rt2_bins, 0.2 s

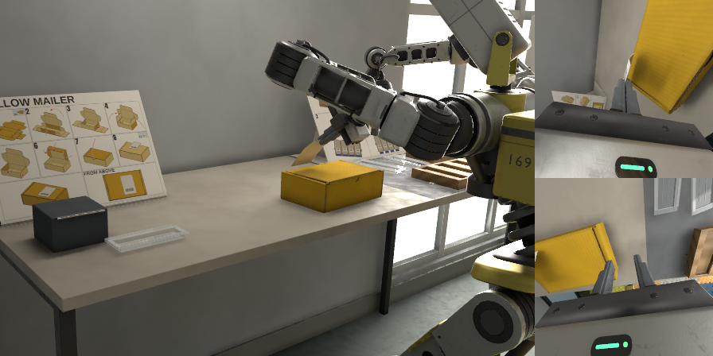R 501 -154 163, 1 0 -100, 4 -100 0, 35. L 456 77 174, 78 4 -62, -62 -3 -79, 0. Base. Camera -599 1174 474, 73 -63 -26, -65 -76 4

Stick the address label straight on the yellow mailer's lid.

0 128 128 128 128 128 128 174 124 89 127 128 128 129 254 128 128 128
